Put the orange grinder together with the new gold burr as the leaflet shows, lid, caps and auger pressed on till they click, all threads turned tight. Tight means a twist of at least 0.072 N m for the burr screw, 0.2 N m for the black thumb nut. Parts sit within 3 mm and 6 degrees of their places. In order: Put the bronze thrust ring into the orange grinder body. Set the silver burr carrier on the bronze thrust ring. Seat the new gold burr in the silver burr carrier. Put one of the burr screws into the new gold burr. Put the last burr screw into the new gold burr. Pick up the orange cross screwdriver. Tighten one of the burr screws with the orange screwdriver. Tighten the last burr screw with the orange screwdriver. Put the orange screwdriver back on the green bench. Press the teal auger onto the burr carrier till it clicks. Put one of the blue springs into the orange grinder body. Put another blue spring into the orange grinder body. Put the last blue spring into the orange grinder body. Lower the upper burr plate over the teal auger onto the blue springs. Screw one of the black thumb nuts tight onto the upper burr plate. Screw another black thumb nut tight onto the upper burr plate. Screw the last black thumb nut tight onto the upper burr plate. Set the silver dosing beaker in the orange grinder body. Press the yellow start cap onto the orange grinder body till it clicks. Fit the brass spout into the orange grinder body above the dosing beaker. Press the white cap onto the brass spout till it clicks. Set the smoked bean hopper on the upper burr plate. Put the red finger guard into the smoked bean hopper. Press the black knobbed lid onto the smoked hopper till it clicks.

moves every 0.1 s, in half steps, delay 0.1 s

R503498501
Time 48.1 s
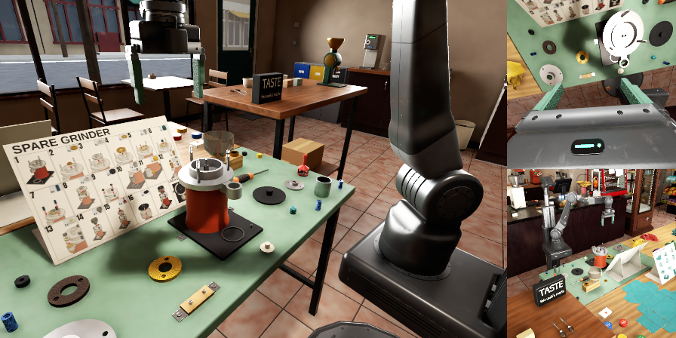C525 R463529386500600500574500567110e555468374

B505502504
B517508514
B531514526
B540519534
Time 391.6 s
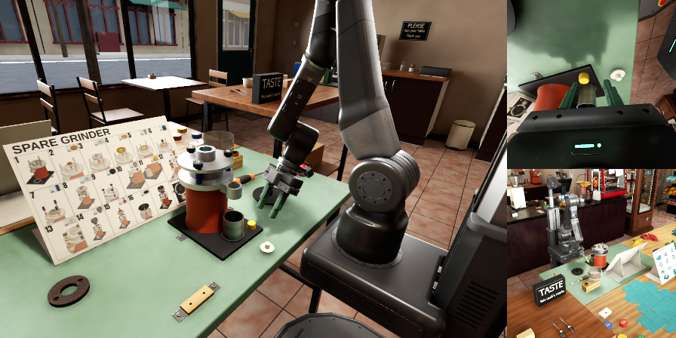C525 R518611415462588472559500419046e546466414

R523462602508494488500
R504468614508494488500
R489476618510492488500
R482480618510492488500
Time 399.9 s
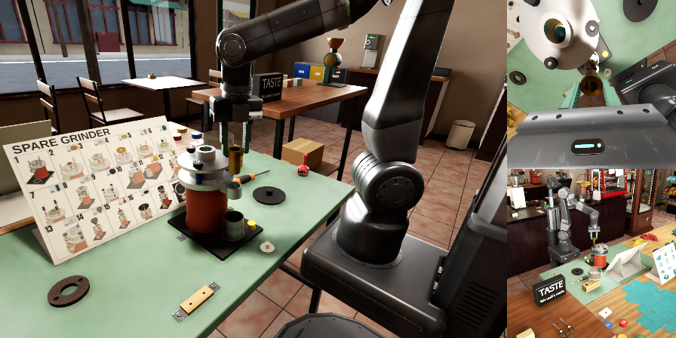C525 R493566405500600500594500534041e568458385

R502514499
hold
hold
hold
hold
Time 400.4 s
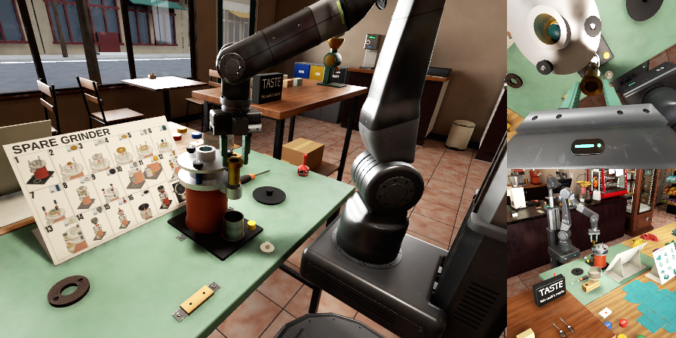C525 R493570404500600500594500534041e566458385

R501498502
hold
R501498502
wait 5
R501504502
R503510503
R503514501
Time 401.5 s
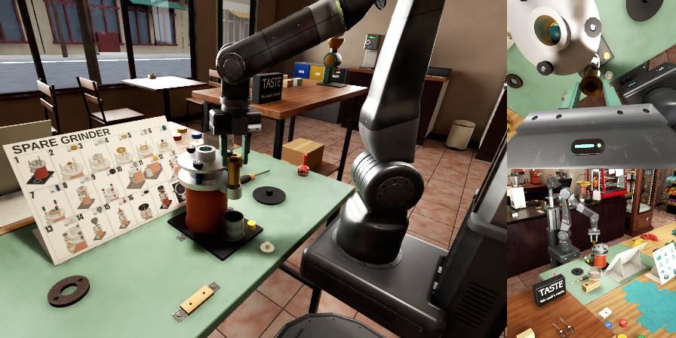C525 R493570405500600500594500534041e566458385

R501512502
R501512502500498500500
R502512499
R501518502
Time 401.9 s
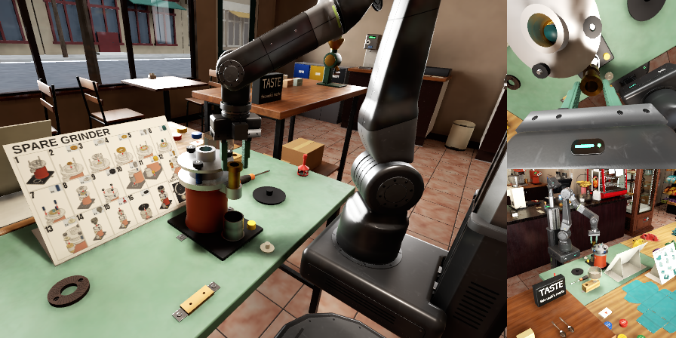C525 R493573405500600500594500535041e564458385

R501522502
R500530500
R501536502
R501532502
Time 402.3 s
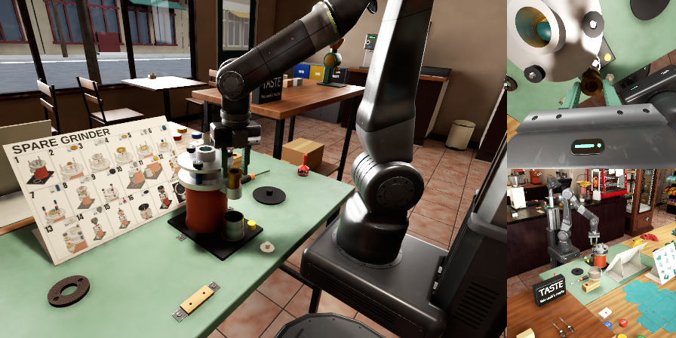C525 R493579405500600500594500535041e560459385

R500522500
R501514502
R501506502
R501502502
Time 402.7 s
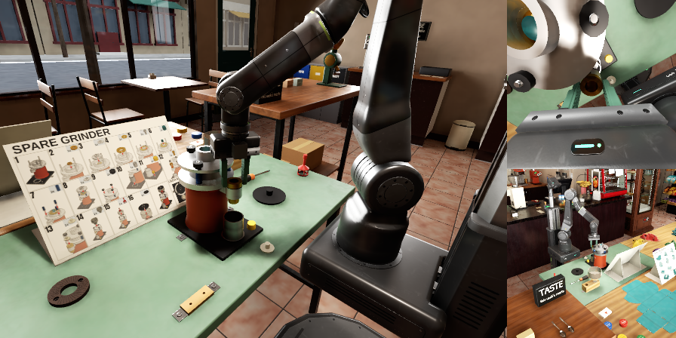C525 R493584405500600500594500535041e555460385

hold
hold
R501502502500500500510
R501502502500500500509
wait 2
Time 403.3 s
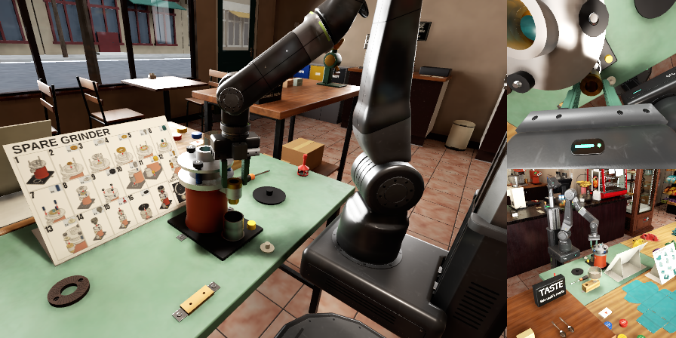C525 R493585405500600501594500535042e555460385

hold
hold
R502488499
R502470499
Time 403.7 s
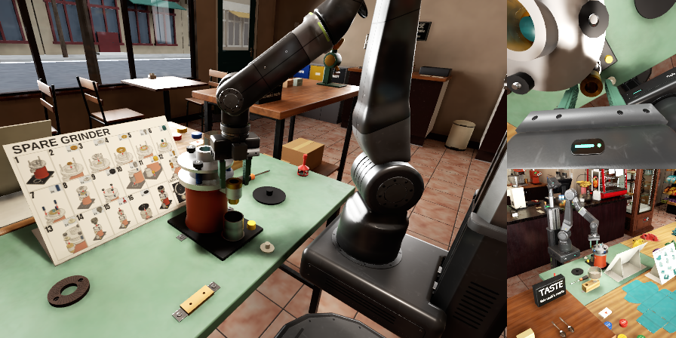C525 R493585405500600500594500535050e554460385

R502446499
R500424500
R519442493500498500500
R554496478500492500500
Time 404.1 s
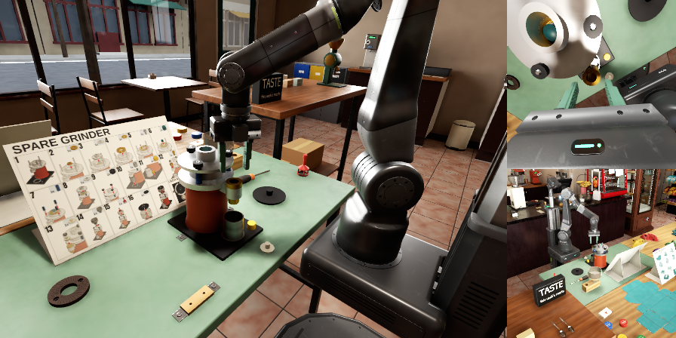C525 R493572405500600501594500535050e563458385

R574546468500486500500
R571574467500482500500
R560590473499482498500
R549598477497482499500
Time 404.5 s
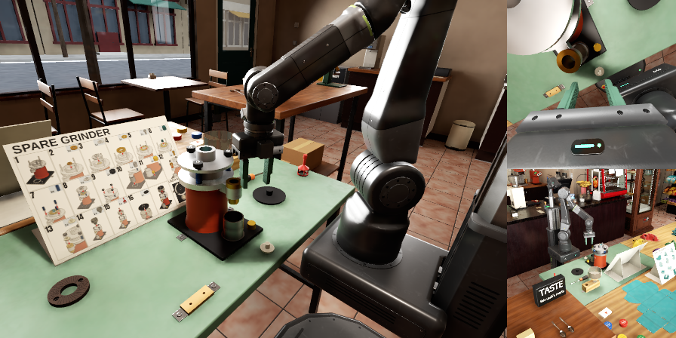C525 R508583398500600501589500545050e571458384

R540600483498484501500
R529598487500486500500
R519584493500488500500
R509564496500492500500
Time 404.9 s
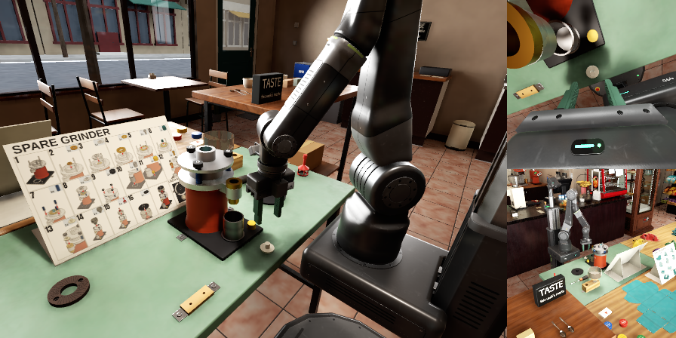C525 R516605395500600500583499556050e552460382

R504538500
R503514501
hold
hold
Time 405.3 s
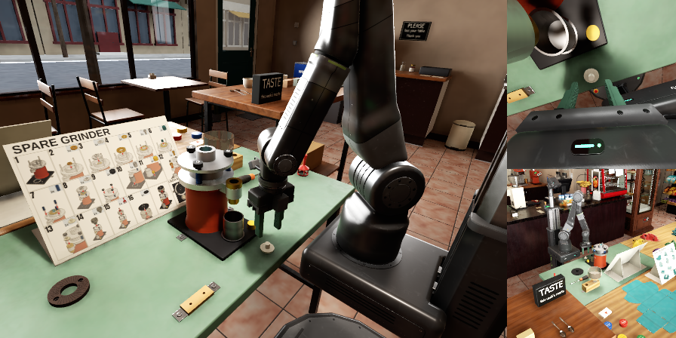C525 R517612395500600500582499557050e538465380

R500500500
R500510500498500501484
R502526499
R504538499
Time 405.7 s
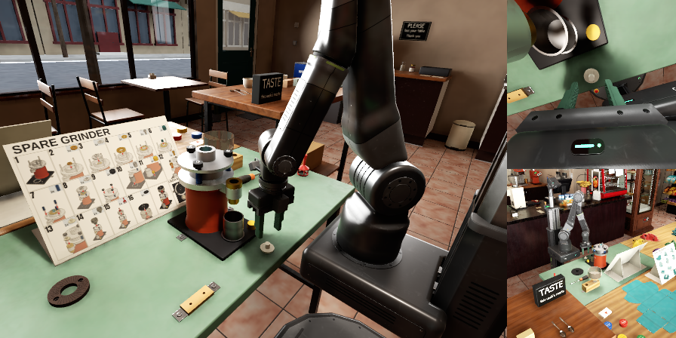C525 R517614394500600500582500557050e537465380

R503544497
R502540499
R500532500
R501520502
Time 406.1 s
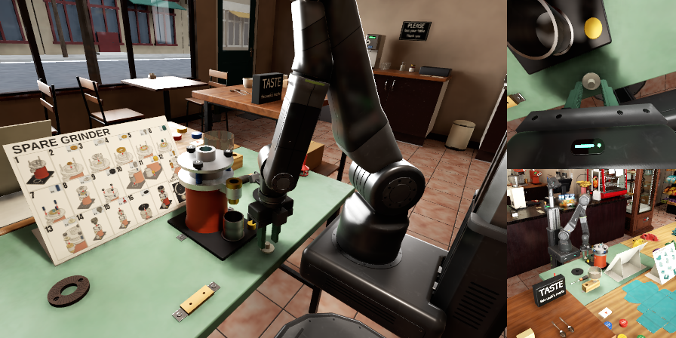C525 R517623394500600500582500557034e522472378

R501508502
hold
R502500499
hold
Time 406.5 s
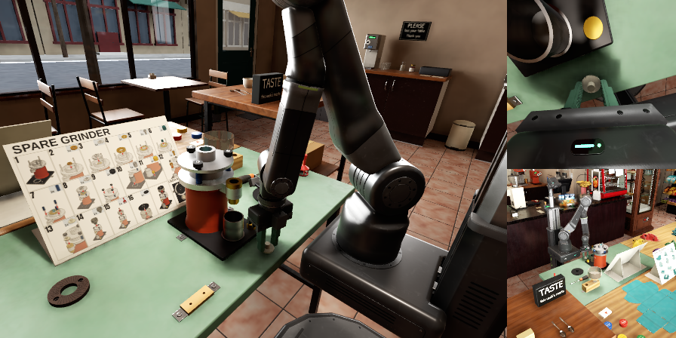C525 R517625394500600500582500557034e518475378

hold
R500498500500500500466
hold
hold
R503500501
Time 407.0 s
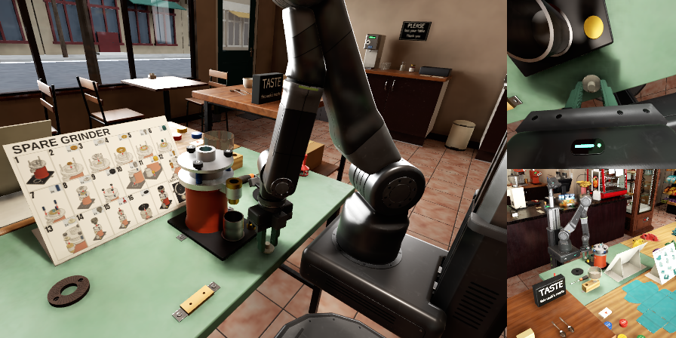C525 R517625394500600500582500557022e518475378

hold
hold
R500490500
R500472500
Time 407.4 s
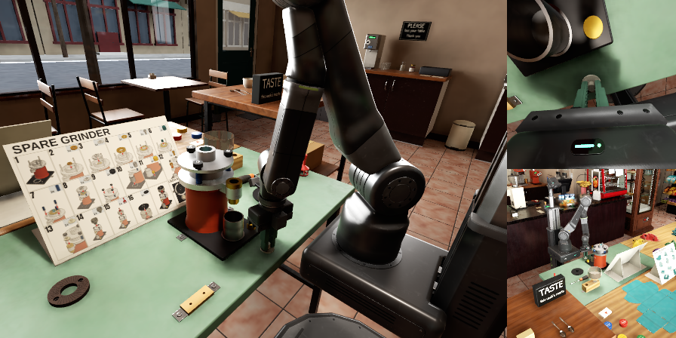C525 R517625394500600500582500557012e518475378

R501448502
R499426503
R495408504
R489396506
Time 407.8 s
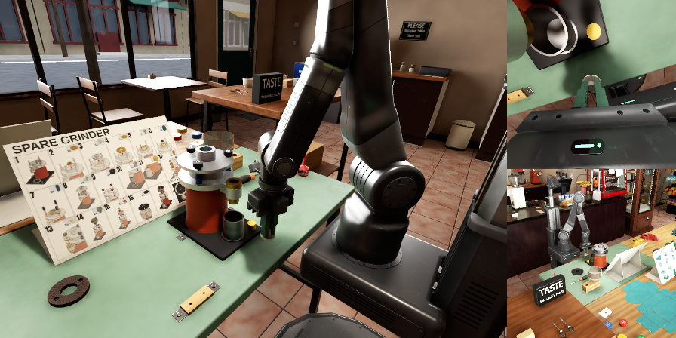C525 R516611394500600500582500557012e535466380

R482392509
R475394514
R466396517
R456400521
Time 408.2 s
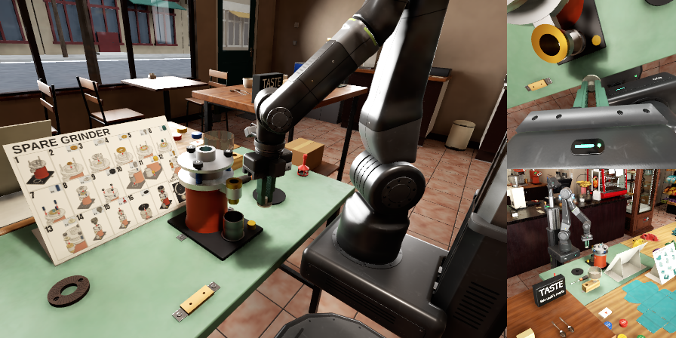C525 R512588396500600500582501557012e567458384

R444410527
R431420532
R433456532
R447508524
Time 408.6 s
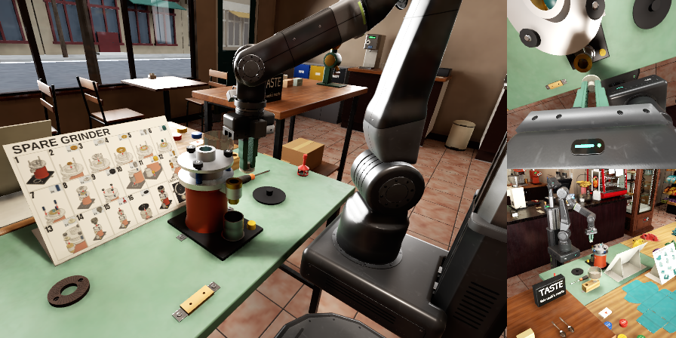C525 R499569402500600499582501557012e574458384

R466540517
R486544507
R498532501
R502514499
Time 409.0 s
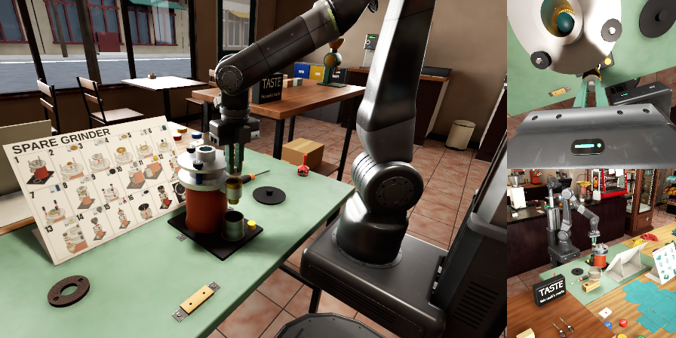C525 R493576405501600500582500557012e562459385

hold
hold
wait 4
R501506502
R501512502
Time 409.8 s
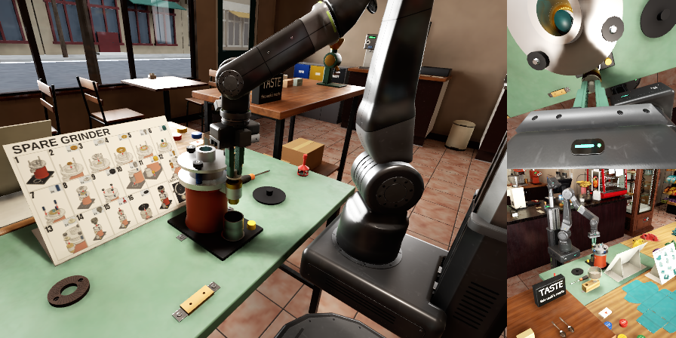C525 R493577405500600500582500557012e561459385

R501512502
R502512499
R502510499
R500508500501500502500
